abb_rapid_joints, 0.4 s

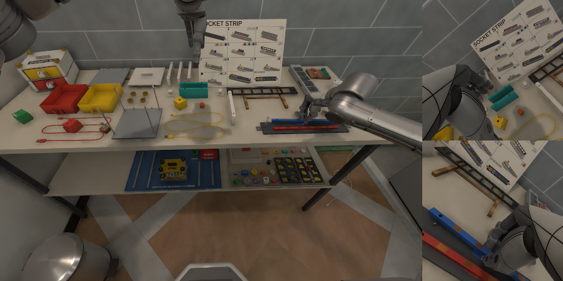R joints 36 71 -42 111 49 -62 49, 661 -396 887, 0 0 -100, 100 2 0, 6, tips 17 39 135, 25 62 136, 7 60 135, -11 47 60. L joints 100 41 -67 79 -108 84 -121, 696 16 1138, 0 0 -100, -100 0 0, 104, tips 9 10 133, 25 -112 135, 7 -113 135, -11 -113 131. Torso joints 672. Base. Camera 135 -4 1368, 66 -2 -75, -3 -100 0
T_ROB_R: MoveAbsJ [36.5,71.2,-42.1,111.4,48.6,-61.9,49.4], vmax, fine, tool0;
T_ROB_R: g_MoveTo 5.9;
T_ROB_R: Set_thumb [16.6,38.8,134.7];
T_ROB_R: Set_index [25.0,61.9,135.5];
T_ROB_R: Set_middle [6.8,59.9,135.5];
T_ROB_R: Set_ring [-10.9,46.9,60.1];
T_ROB_L: MoveAbsJ [100.2,41.1,-67.2,78.8,-108.2,84.2,-121.0], vmax, fine, tool0;
T_ROB_L: g_MoveTo 103.7;
T_ROB_L: Set_thumb [8.8,9.9,133.1];
T_ROB_L: Set_index [24.9,-112.5,134.8];
T_ROB_L: Set_middle [6.5,-112.5,135.3];
T_ROB_L: Set_ring [-11.4,-113.2,131.3];
Set_torso [672.1];
Set_base [0.0,0.0,0.0];

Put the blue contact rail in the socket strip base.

T_ROB_R: MoveAbsJ [35.7,72.3,-41.5,111.0,52.1,-58.0,44.5], vmax, fine, tool0;
T_ROB_R: g_MoveTo 0.0;
T_ROB_R: Set_thumb [15.6,56.9,128.7];
T_ROB_R: Set_index [25.0,54.9,132.5];
T_ROB_R: Set_middle [6.1,50.2,130.7];
T_ROB_R: Set_ring [-10.8,47.0,60.1];
Set_base [0.2,-0.1,0.0];
